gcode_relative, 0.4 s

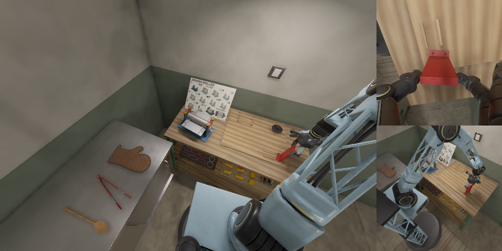R 594 -321 1018, 1 1 -100, 94 -34 1, 64, tips 0 -45 176, 30 111 168, 0 42 178, -30 116 164. Base. Head 17 52. Camera 13 248 1767, 59 17 -79, 29 -96 1

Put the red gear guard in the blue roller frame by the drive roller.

G91 G1 X0.0 Y7.3 Z53.6 A0.0 B0.0 C0.0 S49.0
M100 (index) 0.0 -3.9 3.7
M100 (ring) 0.0 -9.4 6.0
